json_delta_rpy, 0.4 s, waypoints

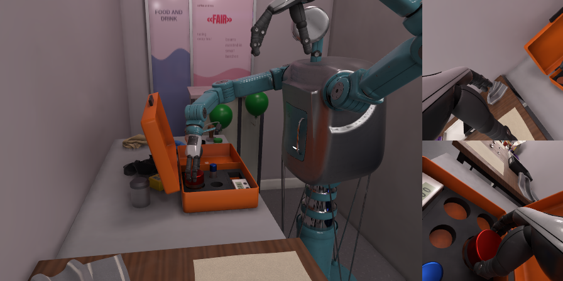R 534 87 879, 0 0 -100, 31 95 0, 60, tips 15 9 125, 21 84 126, 4 84 125. L 373 428 1315, 0 0 -100, -100 0 0, 96, tips 15 12 123, 21 -106 124, 4 -106 125. Base. Camera 626 1099 1340, -14 -94 -31, -99 15 0

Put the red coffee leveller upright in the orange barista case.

{"right": {"position": {"x": -0.9, "y": 1.5, "z": -9.3}, "rotation": {"roll": 0.2, "pitch": -0.3, "yaw": -0.2}, "grip": 0.46, "thumb": {"thumb_x": 0.9, "thumb_y": 16.0, "thumb_z": -1.1}, "index": {"index_x": -0.1, "index_y": -10.8, "index_z": -0.4}, "middle": {"middle_x": 0.2, "middle_y": -5.3, "middle_z": -0.9}}, "left": {"position": {"x": -0.5, "y": -0.6, "z": 0.4}, "rotation": {"roll": -0.1, "pitch": -0.1, "yaw": 0.0}}, "base": {"forward": 0.0, "left": 0.3, "turn_left": 0.0}}
